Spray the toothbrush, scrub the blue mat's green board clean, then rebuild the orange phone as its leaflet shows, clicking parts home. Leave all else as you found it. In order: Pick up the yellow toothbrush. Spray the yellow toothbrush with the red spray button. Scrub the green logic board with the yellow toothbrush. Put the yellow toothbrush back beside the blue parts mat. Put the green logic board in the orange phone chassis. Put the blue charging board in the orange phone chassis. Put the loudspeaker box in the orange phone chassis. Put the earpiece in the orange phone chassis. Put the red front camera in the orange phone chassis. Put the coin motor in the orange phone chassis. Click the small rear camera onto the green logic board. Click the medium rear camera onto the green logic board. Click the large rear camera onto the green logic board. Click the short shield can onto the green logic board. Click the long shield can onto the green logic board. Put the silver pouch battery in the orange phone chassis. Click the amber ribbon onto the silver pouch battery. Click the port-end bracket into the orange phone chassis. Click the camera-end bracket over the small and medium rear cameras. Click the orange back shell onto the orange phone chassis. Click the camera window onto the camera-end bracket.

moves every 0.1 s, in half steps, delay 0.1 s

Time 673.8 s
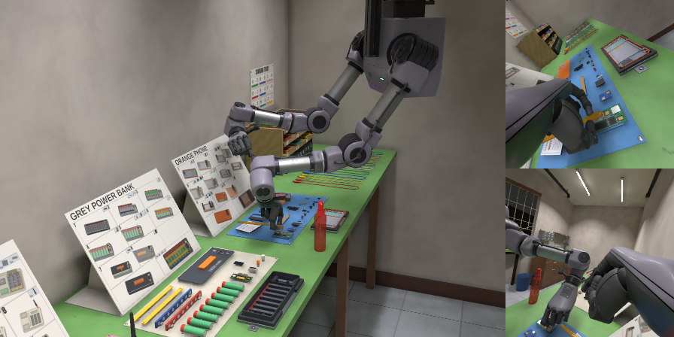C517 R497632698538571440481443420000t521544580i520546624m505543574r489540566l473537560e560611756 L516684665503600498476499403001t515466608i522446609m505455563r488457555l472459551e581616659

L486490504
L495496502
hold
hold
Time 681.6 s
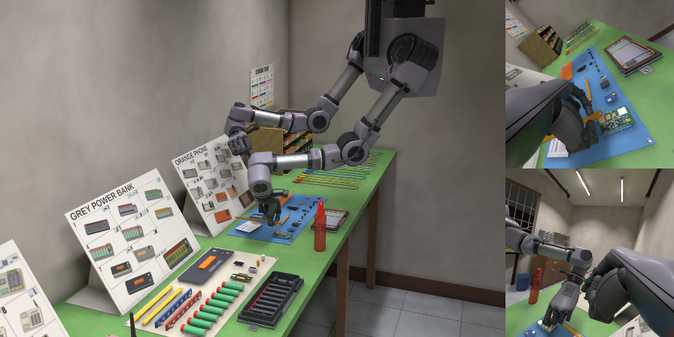C517 R497632698538571440481443420000t521544580i520546624m505543574r489540566l473537560e560611756 L515682667503600498475499403001t516466609i522445609m505455563r488457555l472459551e579615661

Rt497482538i503537505
Rt495454540i504547501
Rt496450525i504542496
Rt498462505
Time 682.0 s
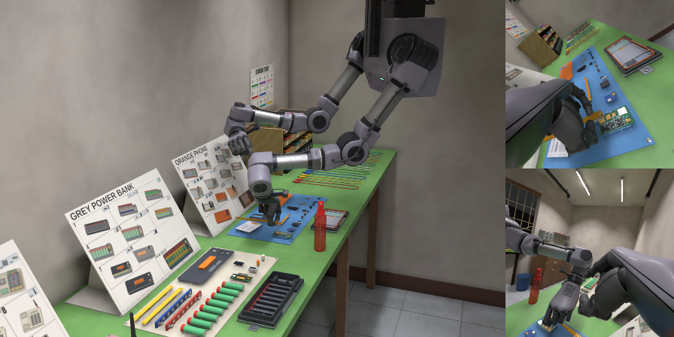C517 R497632698538571440481443420034t517515623i524585629m505543574r489540566l473537560e560611756 L515683667503600498475499403000t516466608i522445609m505455563r488457555l472459551e579615661

Rt499483498
hold
hold
R501502502499502498500t500506501i500496501 L500480500
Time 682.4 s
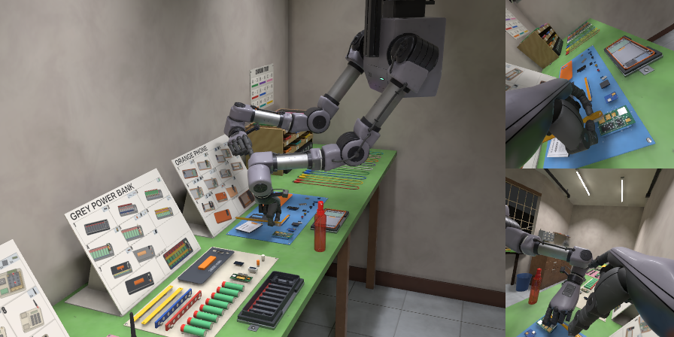C517 R497632698538571440481443420071t515489623i526605625m505543574r489540566l473537560e560611756 L515683667503600498475499403000t516466608i522445609m505455563r488457555l472459551e579615661

R499504503498504495500t500510501i499493501 L500456500502498499500
R498508505496508491500t500512501i499490501 L499432503504496498500
R497510508495510489500t500510498i499490500 L498420505507492497500
R498510510493510490500t500510493i499490497 L496436511516486493500
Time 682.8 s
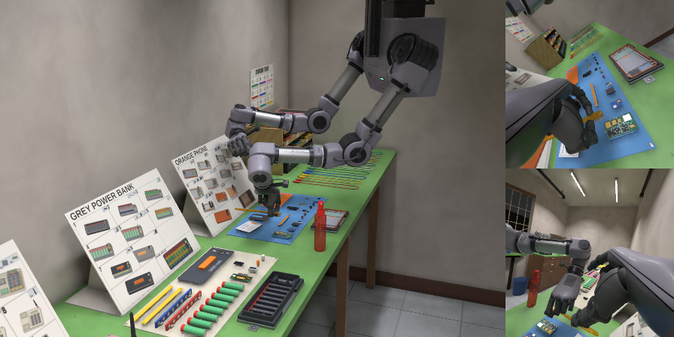C517 R497633699539568438475442422054t515500625i525595626m505543574r489540566l473537560e561612757 L515672667503600500478501403000t515466608i522445609m505455563r488457555l472459551e581616661

R498510510493512490500t500510488i499490492 L495460513524480489500
R497510508495512489500t500510486i499491488 L493476514526476489500
R500512509494512487500t500510490i500491487 L491478515526476489500
R497510508492512488500t500510496i499491492 L492480517527476488500
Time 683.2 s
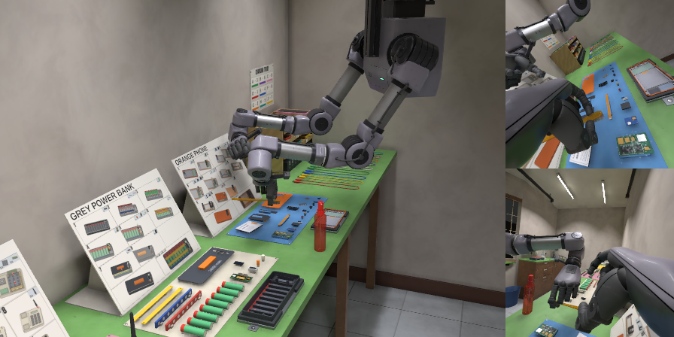C517 R496635700539562432464442427033t516514611i524581615m505543574r489540566l473537560e563614760 L514663671509598516493517402000t515466608i522445609m505455563r488457555l472459551e582616657

R497510508493510490500t500511499i499490497 L494480516528476490500
R500510509495510489500t500506500i499490499 L493482514526476490500
R500512509494512487500i500495500 L494482516526476490500
R498510510492512488500i500496500 L494482516526476490500
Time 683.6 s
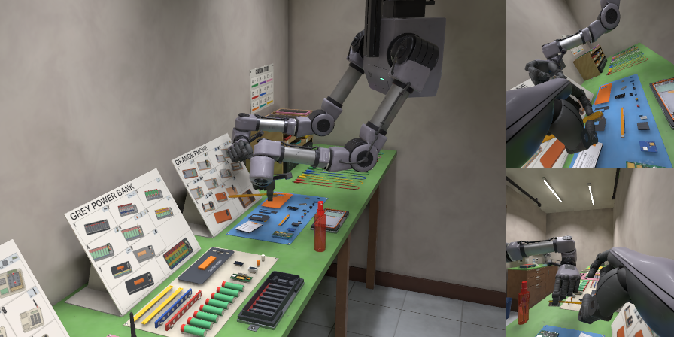C517 R496637702538555426454442433016t516525609i523569610m505543574r489540566l473537560e566615763 L512659675512592536511535407000t515466608i522445609m505455563r488457555l472459551e584617651

R497512508493512490500i500498500 L494480516526476490500
R499510507495512489500t500501500 L494482516526476489500
R500510509494510487500t500499499i500498499 L495482518526476489500
R500512509494510487500t500503498i500496498m500500498r500500498l500500498 L495482518526476490500
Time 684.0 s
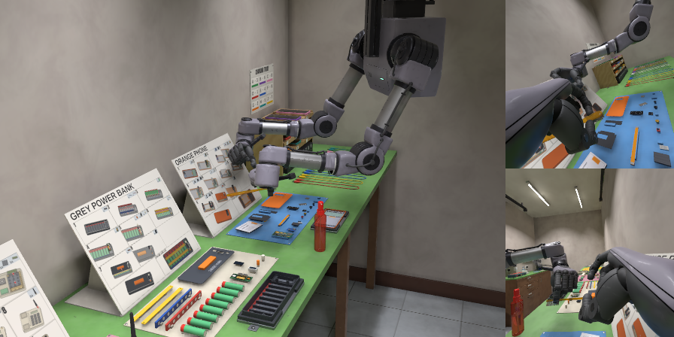C517 R495639703536549420443443440014t516525609i523566610m505543574r489540566l473537560e569617765 L511654679511583555531550419000t515466608i522445609m505455563r488457555l472459551e588619648

R497512508495512489500t500500499i500501500m500501500r500500499l500500499 L496482515526476490500
R499510507493512490500t500501501i500502501m500500501r500500501l500500501 L495484513527478486500
R500510509492512488500t500500501m500500501r500500501l500500501 L494486516528482483500
R498510510494512487500 L494486516529486483500
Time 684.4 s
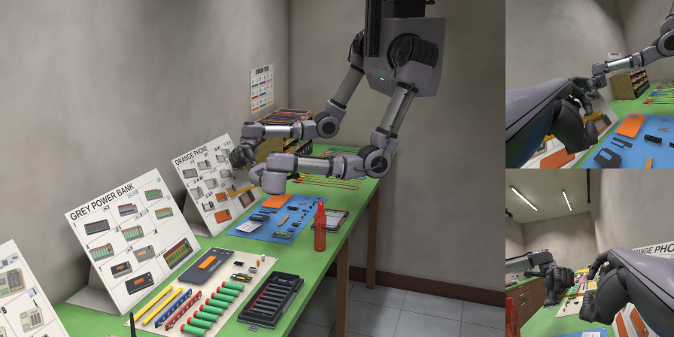C517 R495641705533542415434446448014t516526608i523566610m505544574r489540566l473537559e571619768 L510650683508570571548560436000t515466608i522445609m505455563r488457555l472459551e593621646

R497510508495512489500 L495486513529486483500
R499510507493510490500 L495486513529486481500
R500512509493510490500 L495488513529488481500
R498510510494512487500 L494488516529488481500
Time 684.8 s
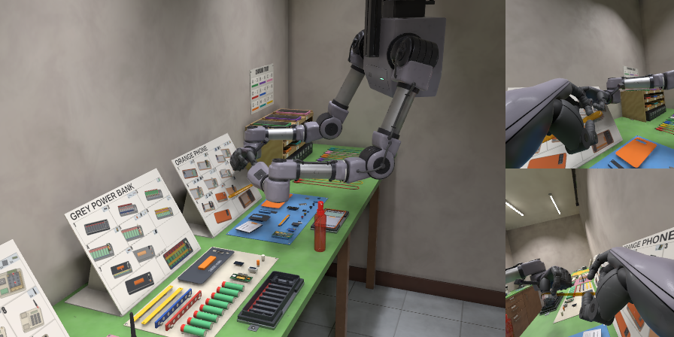C517 R495643707529535411426450456013t516527608i523566610m505544574r489540566l473537560e574620769 L509646687509552585562564455000t515466608i522445609m505455563r488457555l472459551e595622645

R499510507494512487500 L496486515529486481500
R501512506495512489500 L496486515529486481500
R500510509493512490500 L496488515529488481500
R500510509492510488500 L496486515529488481500
